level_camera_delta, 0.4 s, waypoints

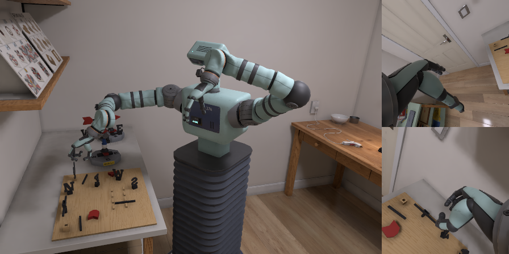R -435 570 1099, -3 99 -16, -93 -8 -36, 10, tips 14 23 91, 15 55 92, 5 36 62. L 27 306 955, 0 100 1, 62 -1 78, 81, tips 13 10 103, 18 -89 104, 3 -90 105. Base. Camera 807, 1 34 94, 100 -4 0

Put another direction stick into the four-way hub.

R514615410486501484501t500500500i500500499m500500499 L501499501500500500500 B500500500
